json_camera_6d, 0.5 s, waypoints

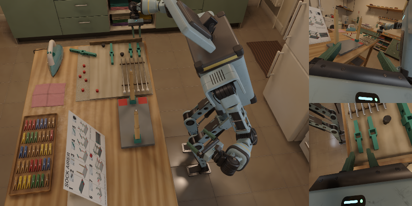R -133 -504 2153, 7 98 17, -99 9 -11, 36. L 215 174 1439, -66 -57 49, 75 -49 44, 110. Base. Camera 1384, 2 -65 -76
{"right": {"position": [-0.133, -0.504, 2.153], "rotation": [0.122, 0.158, -0.980, -0.990, 0.093, -0.108], "gripper": 0.036}, "left": {"position": [0.215, 0.174, 1.439], "rotation": [0.015, -0.658, -0.753, 0.752, -0.488, 0.442], "gripper": 0.110}, "base": [0.000, 0.000, 0.000]}

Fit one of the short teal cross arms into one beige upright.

{"right": {"position": [-0.124, -0.432, 2.166], "rotation": [0.120, 0.150, -0.981, -0.990, 0.097, -0.106], "gripper": 0.036}, "left": {"position": [0.215, 0.174, 1.439], "rotation": [0.015, -0.658, -0.753, 0.752, -0.488, 0.442], "gripper": 0.110}, "base": [0.000, 0.000, 0.000]}
